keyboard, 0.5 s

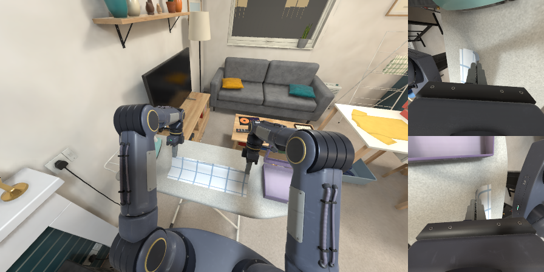R 216 596 367, -11 91 -41, -24 -43 -87, 2. L -162 596 471, -11 90 -41, 24 43 87, 2. Base. Camera 1553, 0 69 72, 100 0 0

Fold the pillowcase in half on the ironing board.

R> d13 f41 w44 k8 j2 z16 L> d12 f41 w46 k9 j2 z16
